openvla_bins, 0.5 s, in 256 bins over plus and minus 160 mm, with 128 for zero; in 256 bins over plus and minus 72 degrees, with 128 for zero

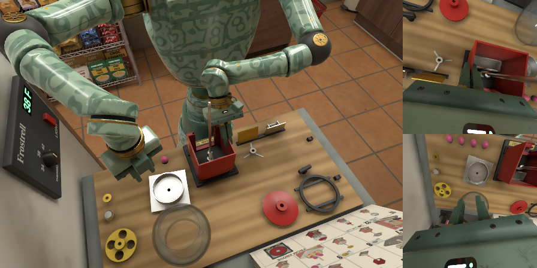R -136 90 583, 5 55 83, 77 -56 32, 26. L 83 22 780, 20 89 41, -94 29 -16, 4. Base. Camera 792, -4 -55 -84

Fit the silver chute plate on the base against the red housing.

128 128 128 128 128 128 61 127 120 123 128 128 128 50 128 128 128
